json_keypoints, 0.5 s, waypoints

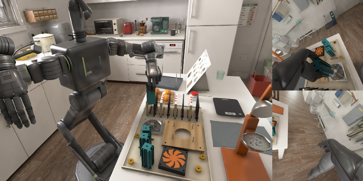R 276 -457 1159, 0 0 -100, 94 -35 0, 96, tips 15 -12 123, 21 106 124, 4 106 125, -13 107 122, -28 104 102. L 400 92 1026, 1 0 -100, -65 76 -1, 31, tips 15 -23 124, 24 -68 125, 6 -69 125, -10 -43 56, -22 -42 51. Base. Camera 818 -611 1452, -52 71 -47, 82 57 -6
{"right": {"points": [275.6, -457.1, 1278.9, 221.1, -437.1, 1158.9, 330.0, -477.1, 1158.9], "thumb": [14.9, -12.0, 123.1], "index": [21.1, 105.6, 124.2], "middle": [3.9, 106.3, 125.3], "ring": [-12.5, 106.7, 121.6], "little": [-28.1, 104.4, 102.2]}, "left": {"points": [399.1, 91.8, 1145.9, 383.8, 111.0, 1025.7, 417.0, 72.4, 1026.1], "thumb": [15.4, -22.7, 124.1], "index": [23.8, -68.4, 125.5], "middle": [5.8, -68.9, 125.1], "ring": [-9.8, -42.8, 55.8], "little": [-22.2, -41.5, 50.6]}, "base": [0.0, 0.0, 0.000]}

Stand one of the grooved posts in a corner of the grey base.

{"right": {"points": [274.6, -455.6, 1279.7, 220.1, -435.8, 1159.7, 329.0, -475.8, 1159.7]}, "left": {"points": [372.5, 289.9, 1159.0, 358.0, 299.4, 1038.9, 388.7, 280.7, 1039.1], "thumb": [17.0, -41.1, 119.4], "index": [22.7, -58.5, 123.1], "middle": [5.5, -60.0, 122.1], "ring": [-9.9, -42.9, 55.7], "little": [-22.0, -41.6, 50.5]}, "base": [0.0, 0.2, 0.000]}
